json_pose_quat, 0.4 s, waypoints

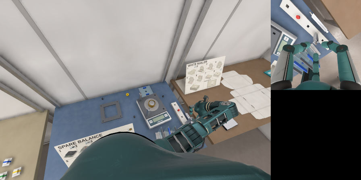R 245 -502 176, 0 0 -100, -97 -24 0, 38, tips 0 -27 153, 24 14 152, -24 14 153. Base. Camera 100 -23 875, 56 -18 -81, -30 -95 0
{"arm": {"position": [0.245, -0.502, 0.176], "rotation": [0.000, -0.788, 0.615, 0.001], "gripper": 0.038, "thumb": [0.000, -0.027, 0.153], "index": [0.024, 0.014, 0.152], "middle": [-0.024, 0.014, 0.153]}, "base": [0.000, 0.000, 0.000]}

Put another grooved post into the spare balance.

{"arm": {"position": [0.246, -0.501, 0.122], "rotation": [0.000, -0.789, 0.614, 0.001], "gripper": 0.039}, "base": [0.000, 0.000, -0.001]}
